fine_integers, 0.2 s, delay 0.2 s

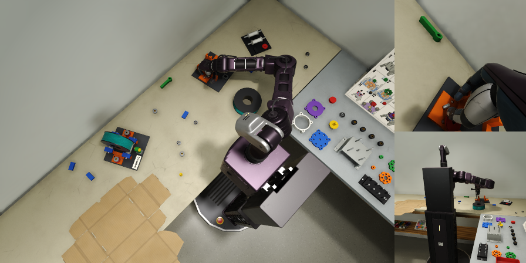R 519 -254 51, 1 -2 -100, 98 18 0, 7, tips 14 25 104, 14 50 105, 5 37 55, -9 35 49, -18 34 44. Base. Camera 45 253 1305, 21 -20 -96, -70 -71 -1
51886,-25413,5081,20039,23925,-184,651,1362,2459,10370,1366,5026,10461,532,3713,5483,-860,3492,4882,-1815,3410,4447,0,0,0

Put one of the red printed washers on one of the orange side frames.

51828,-25279,5150,20148,24055,0,234,1266,2731,10457,1292,4818,10539,532,3613,6283,-860,3392,5582,-1815,3310,5047,-8,12,0
